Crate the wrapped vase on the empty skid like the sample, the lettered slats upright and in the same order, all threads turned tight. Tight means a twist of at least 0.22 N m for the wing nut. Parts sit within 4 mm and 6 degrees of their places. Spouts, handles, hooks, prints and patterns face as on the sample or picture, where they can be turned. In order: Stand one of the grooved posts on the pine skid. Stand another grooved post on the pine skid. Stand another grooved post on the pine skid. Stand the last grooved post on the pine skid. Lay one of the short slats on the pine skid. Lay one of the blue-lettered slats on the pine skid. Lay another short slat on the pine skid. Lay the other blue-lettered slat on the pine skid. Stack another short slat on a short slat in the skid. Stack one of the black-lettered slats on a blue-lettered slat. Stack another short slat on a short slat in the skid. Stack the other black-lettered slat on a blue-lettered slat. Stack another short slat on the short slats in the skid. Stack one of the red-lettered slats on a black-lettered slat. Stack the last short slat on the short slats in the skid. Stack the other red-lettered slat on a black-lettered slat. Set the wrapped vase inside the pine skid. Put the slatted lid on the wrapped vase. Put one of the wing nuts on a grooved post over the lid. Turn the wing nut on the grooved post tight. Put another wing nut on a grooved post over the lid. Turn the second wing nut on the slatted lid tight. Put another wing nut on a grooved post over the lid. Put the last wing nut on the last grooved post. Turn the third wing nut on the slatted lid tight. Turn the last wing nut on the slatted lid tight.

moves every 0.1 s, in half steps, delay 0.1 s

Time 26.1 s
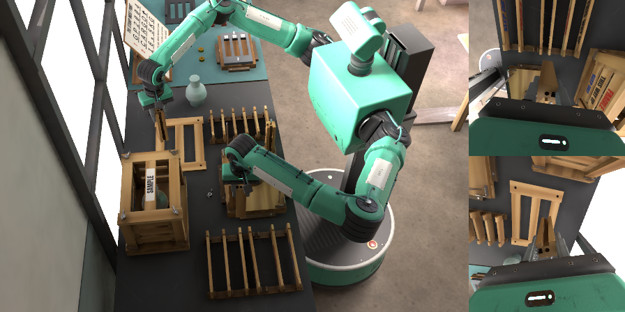C551 R431820550499600500410499457031e485756625 L504820465500600500400500497031e578769412

R593442486498520500500 L566432536500494498500
R593444486500520500500e529452510 L561432543500494500500e519464506
R593444485500518498500e530452504 L557432551500496500500e512460513
R593442483500518498500e530456502 L554434556500496500500e503460517
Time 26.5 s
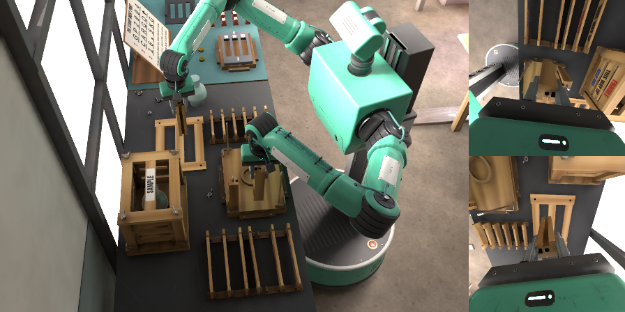C551 R454807547499600500404499473031e493742631 L519803475499600500400499492031e586760412

R591442484500518498500e530460502 L548442553500496498500e498464518
R591442486500516498500e533460501 L539450547500496498500
R584448489500514500500e531462500 L529464537
R576454489500512500500e529468500 L519476524
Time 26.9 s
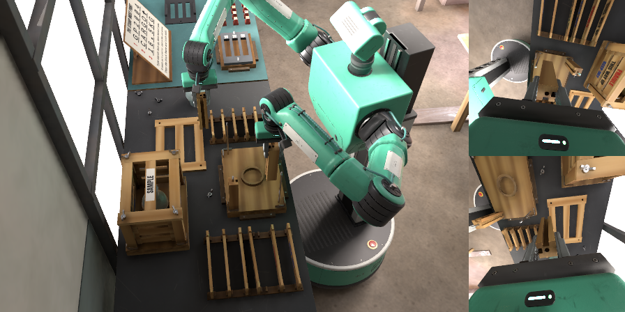C551 R473795543499600500401499485031e500733632 L527792485500600500401500489031e587753415

R557464491498508498500e521476496 L510486512
R538476494e513486497
R519488498500502500500e503494496
hold
